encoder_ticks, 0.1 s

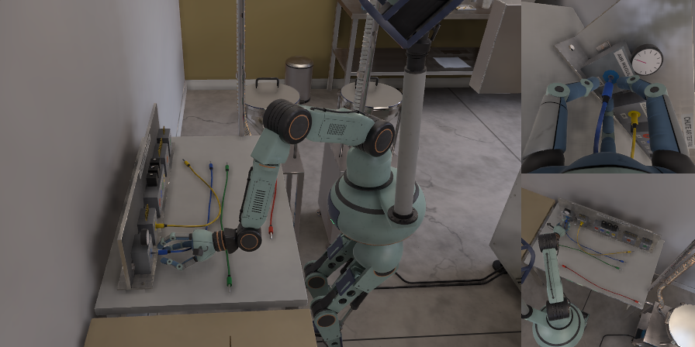R joints -33 55 102 36 -66 46, 623 274 904, 98 0 -21, 11 -87 49, 30, tips 0 -23 146, 20 12 146, -20 12 147. Torso joints 282. Base. Camera 437 1266 1856, -7 -82 -57, -100 7 2
1672,2672,3204,2463,1301,2573,30,0,-23,146,20,12,146,-20,12,147,282,0,0,2048

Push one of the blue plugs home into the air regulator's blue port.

1662,2665,3230,2469,1283,2582,31,0,-24,146,20,12,146,-20,12,147,282,0,0,2048
